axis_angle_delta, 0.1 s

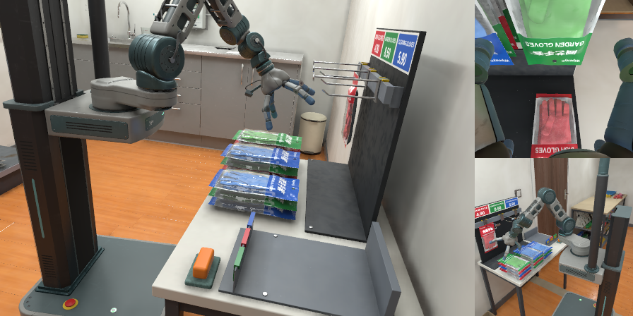R 609 181 203, 63 -7 -78, 62 65 44, 160, tips 0 -111 145, 112 0 145, 0 112 145, -112 0 145. Base. Camera 525 -979 489, -8 92 -38, 99 11 7

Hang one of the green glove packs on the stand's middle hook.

position: -2.9 0.3 -0.9; rotation: 0.06 1.00 0.00 10.2; thumb: 0.0 0.0 0.0; index: 0.0 0.0 0.0; middle: 0.0 0.0 0.0; ring: 0.0 0.0 0.0
base: 0.0 0.0 0.0
